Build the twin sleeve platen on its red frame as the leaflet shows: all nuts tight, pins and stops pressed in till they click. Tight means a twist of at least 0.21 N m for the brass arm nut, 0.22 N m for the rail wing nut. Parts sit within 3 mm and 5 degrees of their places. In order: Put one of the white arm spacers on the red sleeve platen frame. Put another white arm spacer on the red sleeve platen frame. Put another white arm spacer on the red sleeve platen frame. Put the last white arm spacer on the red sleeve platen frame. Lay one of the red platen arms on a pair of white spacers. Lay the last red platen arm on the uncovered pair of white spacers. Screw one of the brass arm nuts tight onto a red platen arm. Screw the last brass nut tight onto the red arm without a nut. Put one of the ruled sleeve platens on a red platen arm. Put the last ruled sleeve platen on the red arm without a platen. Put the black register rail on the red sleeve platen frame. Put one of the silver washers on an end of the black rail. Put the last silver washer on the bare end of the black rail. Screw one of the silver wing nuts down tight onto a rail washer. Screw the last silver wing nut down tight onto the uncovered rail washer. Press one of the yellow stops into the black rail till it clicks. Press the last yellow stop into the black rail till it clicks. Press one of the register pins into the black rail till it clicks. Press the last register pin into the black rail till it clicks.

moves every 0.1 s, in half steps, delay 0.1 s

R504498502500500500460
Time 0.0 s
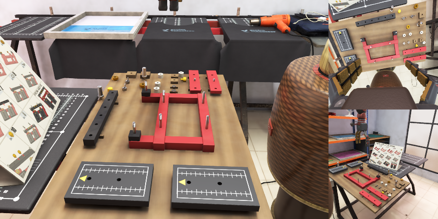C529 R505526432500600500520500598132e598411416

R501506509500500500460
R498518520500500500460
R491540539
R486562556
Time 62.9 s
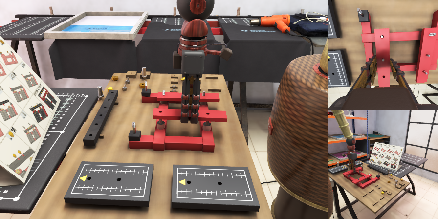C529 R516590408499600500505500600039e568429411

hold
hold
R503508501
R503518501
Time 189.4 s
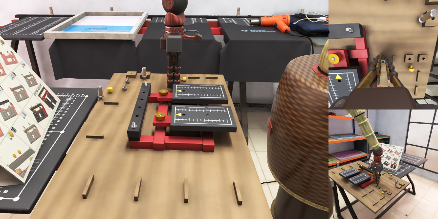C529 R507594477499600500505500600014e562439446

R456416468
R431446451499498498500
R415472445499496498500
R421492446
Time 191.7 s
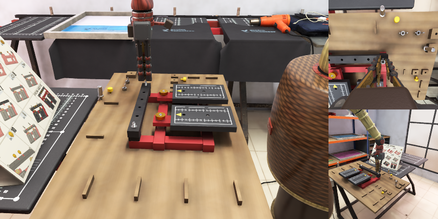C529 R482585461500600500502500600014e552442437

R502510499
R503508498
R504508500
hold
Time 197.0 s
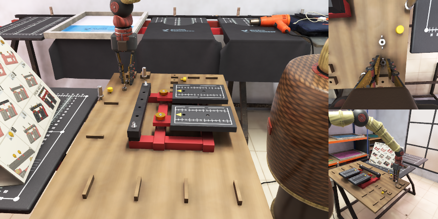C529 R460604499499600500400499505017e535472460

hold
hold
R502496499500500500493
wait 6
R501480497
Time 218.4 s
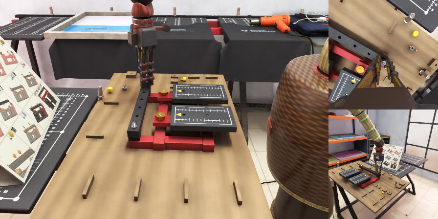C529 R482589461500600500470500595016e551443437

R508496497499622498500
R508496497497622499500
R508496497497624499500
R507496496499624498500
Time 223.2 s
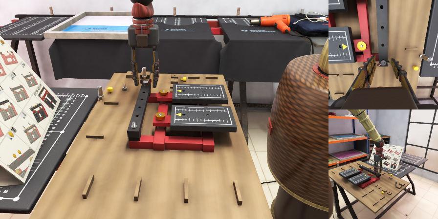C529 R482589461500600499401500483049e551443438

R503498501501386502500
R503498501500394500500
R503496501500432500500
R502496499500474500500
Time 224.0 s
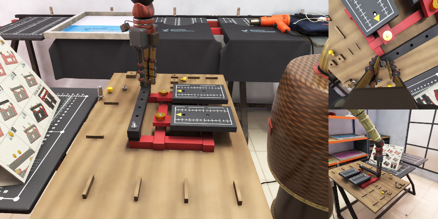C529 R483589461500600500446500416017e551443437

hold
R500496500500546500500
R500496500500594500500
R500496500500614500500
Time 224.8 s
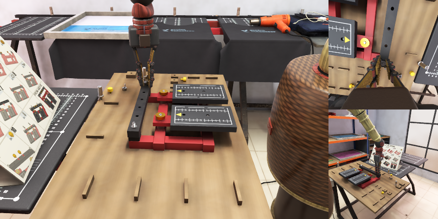C529 R482589461500600499400500506016e550443438

R504496502500614500500
R506496501500616500500
R506496501499616498500
R507496500499614498500
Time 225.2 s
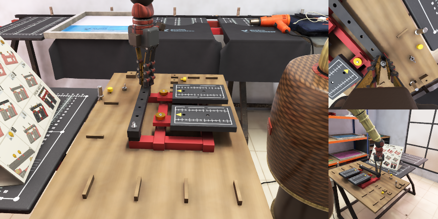C529 R482589461499600500437500578016e551443437

R507496500499614498500
R507496500499614498500
R508496497499616498500
R508496497499616498500
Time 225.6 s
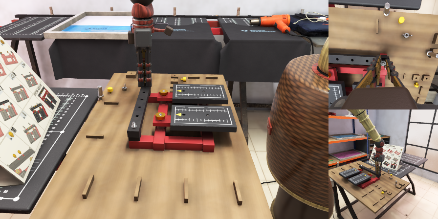C529 R482589461499600500515500599016e551443437

R508496497497614499500
R507496496497614499500
R507496496497616499500
R506496494499616498500
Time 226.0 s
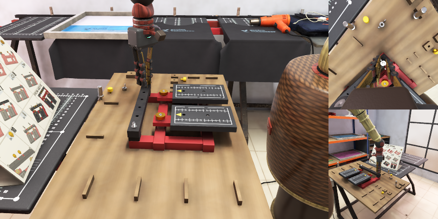C529 R482589462499600500584501555016e551443438

R506496494497614499500
R505496492497614499500
R503496493497614499500
R503496493497614499500
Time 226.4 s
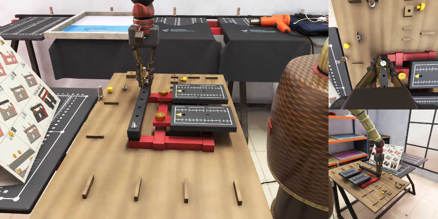C529 R482589462500600500597500475016e551443438

R503496493498616501500
R500496493500616500500
R500496493500614500500
R498496494500614500500
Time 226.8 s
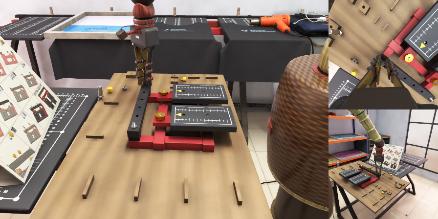C529 R483589461500600500546500411016e550443438

R500496496498608501533
R498496497498568501500
R498496497500526500500
hold
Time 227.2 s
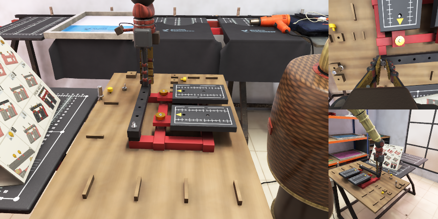C529 R483589461500600499486499401016e550444438

hold
hold
hold
hold
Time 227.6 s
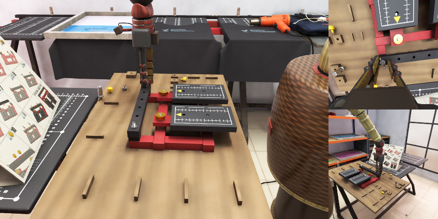C529 R482589461500600500486500401036e550443437

hold
hold
R503496501500492500500
R503496501500450500500
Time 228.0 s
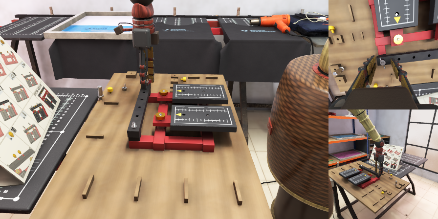C529 R482589461500600500487500401049e550443438

R503496501501406502500
R502498499499382503500
R502498499500378500500
R503498501500376500500
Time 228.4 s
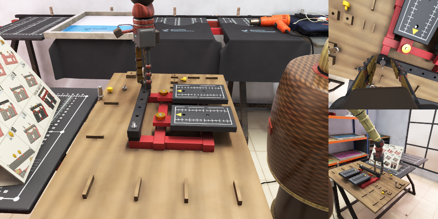C529 R482589461499600500551500414049e550443437

R503498501500376500500
R503496501500378500500
R503496501500378500500
R502496499500376500500
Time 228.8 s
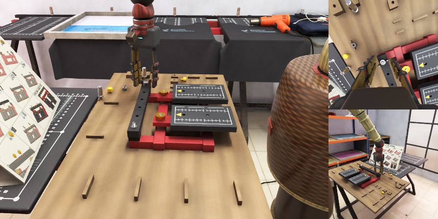C529 R482589461500600500599500487049e550443437

R503496501500376500500
R501496502500378500500
R501498502500378500460
R502498499498378501500
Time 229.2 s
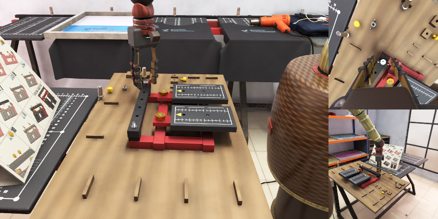C529 R482589461500600500572500569049e550444438

R502496499498386501500
R503496501500426500500
R503498501
hold
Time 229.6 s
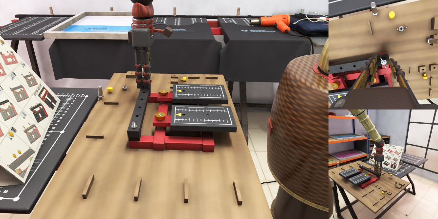C529 R482589461500600499514501599032e550444438

R503498501501500502500
hold
hold
R502496496500540500500
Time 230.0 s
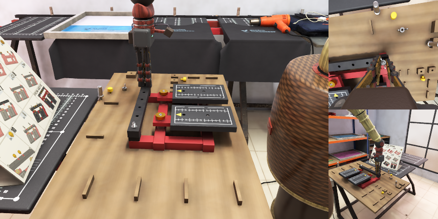C529 R482589461500600500514500599016e550443438

R501496497499580498500
R501496497499596498500
R502496499498596501500
R503496498501592502500
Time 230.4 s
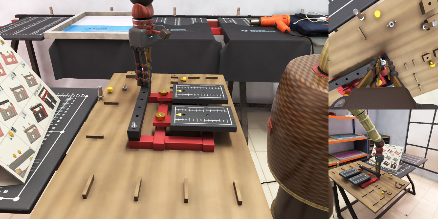C529 R482589461500600500562500579016e550444438

R503496498500588500500
R502496499498586501500
R502496499498580501500
R502496499500550500500
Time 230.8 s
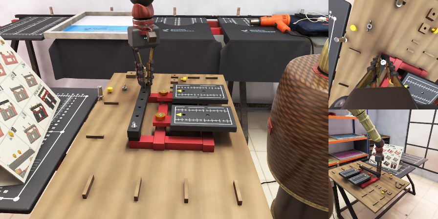C529 R482589461500600500596500527016e550444438

R502496499500520500500
hold
hold
hold
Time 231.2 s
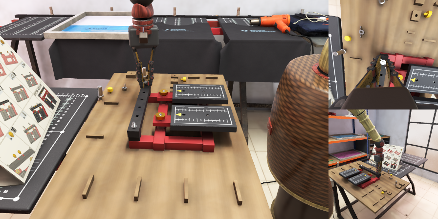C529 R482589461500600500599500512016e550444437

hold
R503494498
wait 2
R503494498500520500500
R503494498500540500500
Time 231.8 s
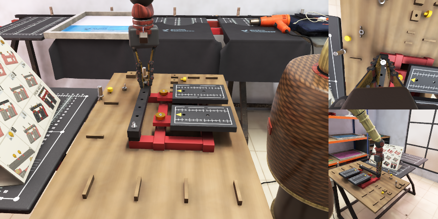C529 R482589461500600500600500508016e550443437

R503494498500548500500
R503494498499546503500
R503494498499530503500
hold
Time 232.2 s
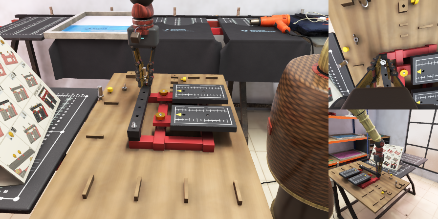C529 R482589461500600499598500480016e551443438

R503494498500504500500
hold
R503494498500506500500
R503494498500524500500
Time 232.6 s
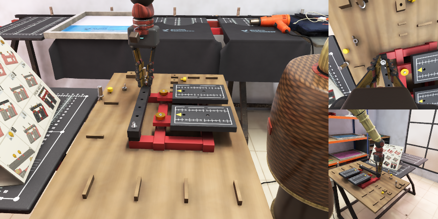C529 R482589461500600499597500478016e551443438

R503494498500540500500
R506494498500534500500
R506496498
hold
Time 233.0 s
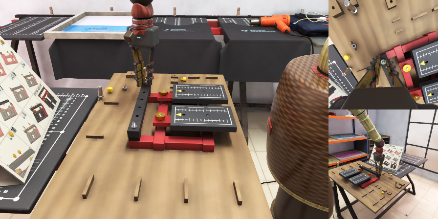C529 R482589461500600499592500461019e550443438

hold
R503496501500500500500
hold
hold
hold
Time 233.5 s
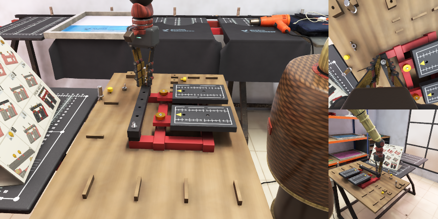C529 R482589461500600499592500462018e550444438

R502498499500500500500
hold
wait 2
R503498501501502502514
hold
